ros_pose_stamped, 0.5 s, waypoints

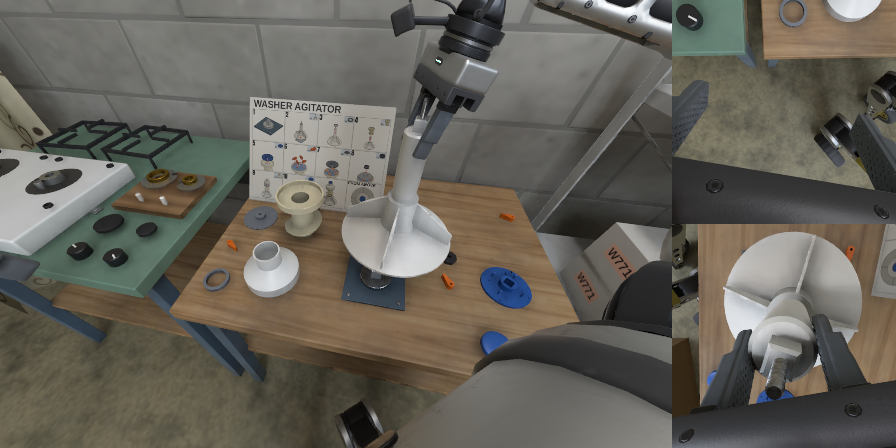R 383 -315 329, 9 24 -97, 94 -34 0, 43. L 424 215 314, 23 -30 -93, -79 -62 0, 110. Base. Camera 113 -37 514, 63 -32 -71, -45 -89 0
right_pose: {position: {x: 0.3828, y: -0.3151, z: 0.3287}, orientation: {x: -0.811, y: -0.571, z: -0.108, w: 0.073}}
right_gripper: {position: 0.0434}
left_pose: {position: {x: 0.4242, y: 0.2145, z: 0.3139}, orientation: {x: 0.883, y: -0.429, z: 0.172, w: 0.083}}
left_gripper: {position: 0.1100}
base: {forward: 0.0000, left: 0.0000, turn_left: 0.000}

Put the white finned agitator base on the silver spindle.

right_pose: {position: {x: 0.3604, y: -0.2660, z: 0.2694}, orientation: {x: -0.748, y: -0.651, z: -0.098, w: 0.088}}
right_gripper: {position: 0.0331}
left_pose: {position: {x: 0.4242, y: 0.2147, z: 0.3140}, orientation: {x: 0.883, y: -0.429, z: 0.173, w: 0.083}}
